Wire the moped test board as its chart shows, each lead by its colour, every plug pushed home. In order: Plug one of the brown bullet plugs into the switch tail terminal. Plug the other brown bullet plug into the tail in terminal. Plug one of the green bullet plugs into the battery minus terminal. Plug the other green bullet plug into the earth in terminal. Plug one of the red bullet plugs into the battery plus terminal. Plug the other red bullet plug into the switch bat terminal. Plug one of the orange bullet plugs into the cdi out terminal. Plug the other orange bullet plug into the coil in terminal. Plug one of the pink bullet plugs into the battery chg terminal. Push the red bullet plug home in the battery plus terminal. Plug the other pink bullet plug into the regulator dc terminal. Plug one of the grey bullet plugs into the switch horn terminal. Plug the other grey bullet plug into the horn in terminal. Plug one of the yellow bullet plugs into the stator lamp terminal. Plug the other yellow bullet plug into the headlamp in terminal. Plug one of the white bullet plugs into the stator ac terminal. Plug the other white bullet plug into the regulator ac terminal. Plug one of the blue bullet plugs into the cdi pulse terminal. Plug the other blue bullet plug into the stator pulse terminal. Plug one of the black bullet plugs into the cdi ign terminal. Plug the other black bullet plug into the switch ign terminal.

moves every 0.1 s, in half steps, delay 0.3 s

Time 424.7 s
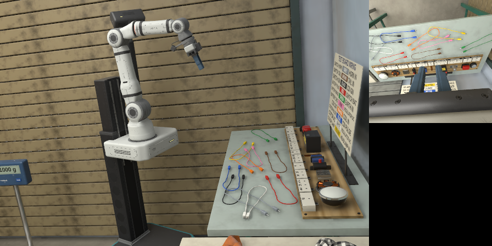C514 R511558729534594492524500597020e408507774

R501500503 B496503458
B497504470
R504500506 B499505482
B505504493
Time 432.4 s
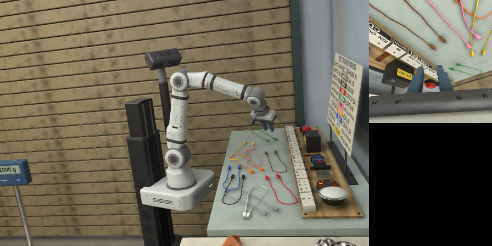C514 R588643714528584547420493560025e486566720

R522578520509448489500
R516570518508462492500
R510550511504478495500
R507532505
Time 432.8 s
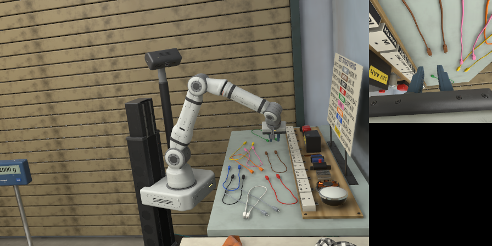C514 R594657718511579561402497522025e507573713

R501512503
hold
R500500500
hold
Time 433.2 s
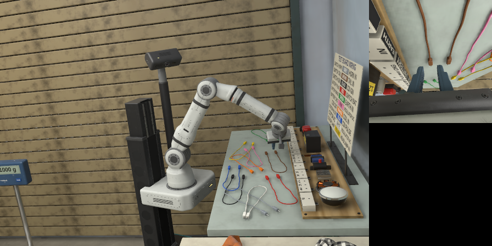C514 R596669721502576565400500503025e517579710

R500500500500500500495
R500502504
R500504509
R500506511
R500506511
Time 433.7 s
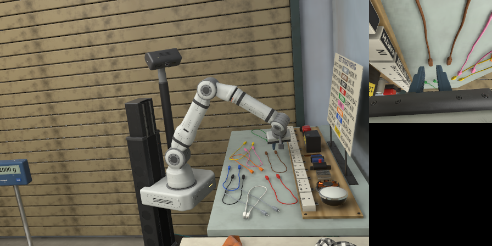C514 R596669721502576565400500503020e518579710

R500504511
R500504511
R500506509497500501500
R500506509
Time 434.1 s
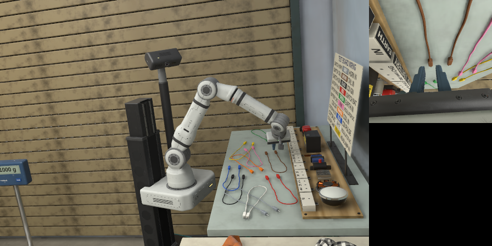C514 R596670723502576565400500503020e518579711

R501506512
R500504511
R500504511
R500504511
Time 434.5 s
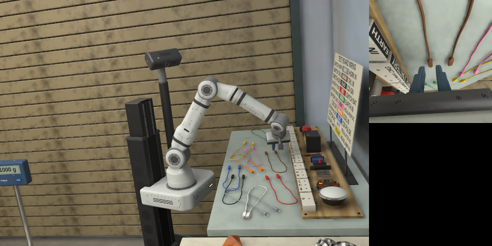C514 R596671725502577564400500503020e518579712

R501506512
R502506510
R501508507
R501508507
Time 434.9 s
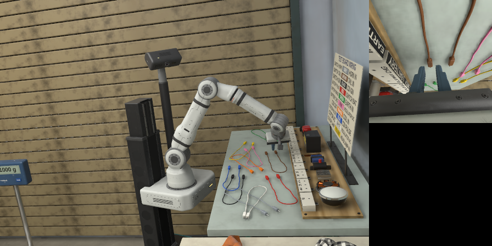C514 R596672728502577564400500503020e518579713

R500508509
R499508508
R499508508
R501510507
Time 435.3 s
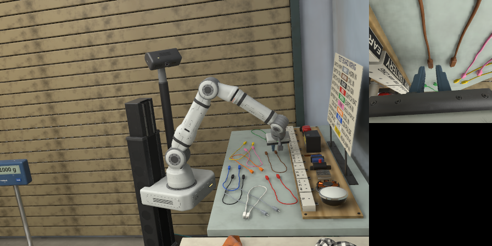C514 R597674729502577564400500503020e519579713

R502510505
R500510504
R499510502
R500512500
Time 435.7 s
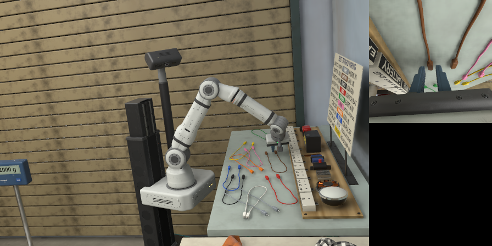C514 R597676731502577564400500503020e520580714

R500512500
R500512500
R500500500
hold
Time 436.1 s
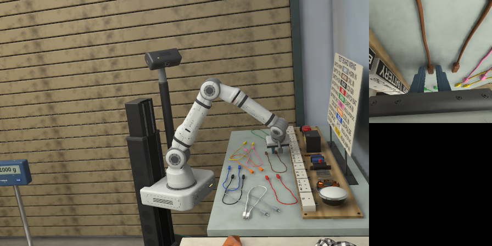C514 R597678731502577564400500503020e521580714

hold
hold
hold
hold
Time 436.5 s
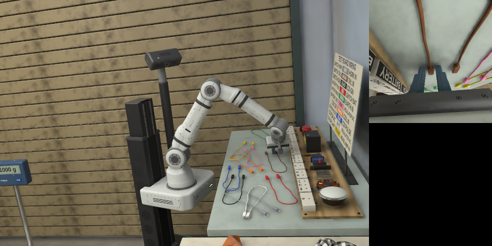C514 R597678731502577564400500503020e521581714

R500500500500500500480
hold
hold
hold
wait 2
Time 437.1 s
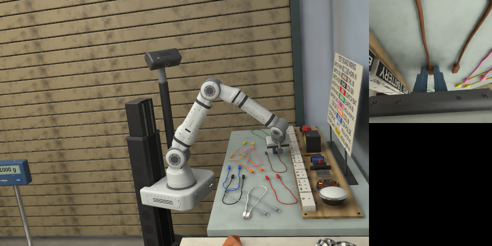C514 R597678731502577564400500503011e521581714

R499480502
R500458504497498497500
R503428512488488488500
R509410524477478479500
R514410532464466469500
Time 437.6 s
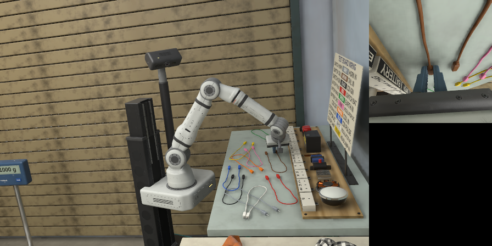C514 R597676731502577564400500503011e521580714

R520422539458460462500
R525436542455456458500
R527444543456456456500
R531452544456458456500
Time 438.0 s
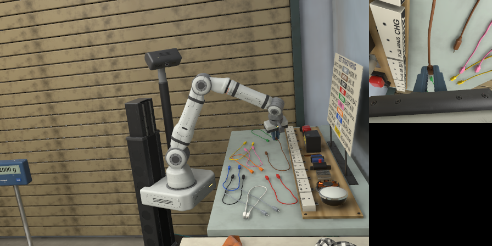C514 R599659736506587548403516483011e511574720

R534460546455458458500
R537466545455456458500
R541472546455456458500
R543478545453458457500
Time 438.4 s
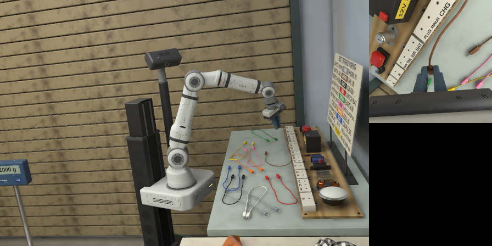C514 R605648746524594523422533447011e502570728

R549484548453458457500
R555496548455458458500
R558508547457458459500
R553528539462462463500
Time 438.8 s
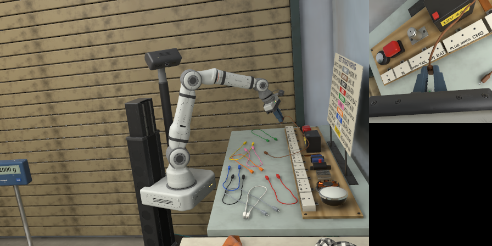C514 R614642755548588503454528416011e498569733

R543544526468468468500
R529560513477478477500
R516564507485486485500
R505550502492492492500
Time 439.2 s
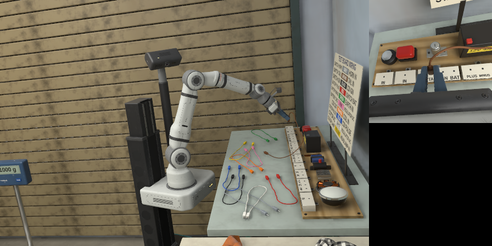C514 R625645765570571497487509401011e500570738

R502532501
R501514498
R500504500
hold
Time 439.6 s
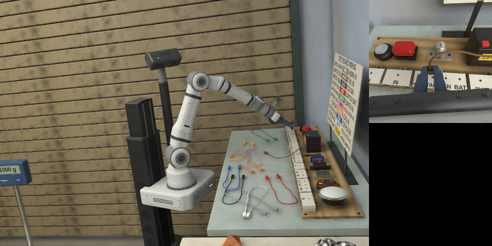C514 R628657766577564498497501400011e506573741

hold
R501502498
R501506498
R501512498
R500512500
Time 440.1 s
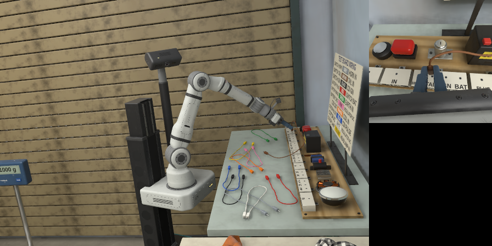C514 R628658766577564498497501400011e507573741

R500512500
R500512500
R501512498
R501510498
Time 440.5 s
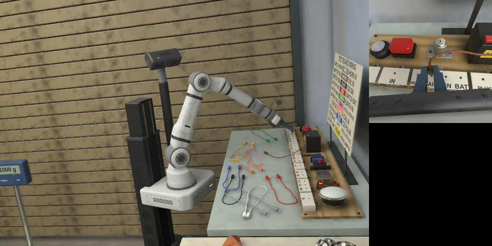C514 R628660766577564498497501400011e508574741

R500510500
R500512500
R500512500
R500514500
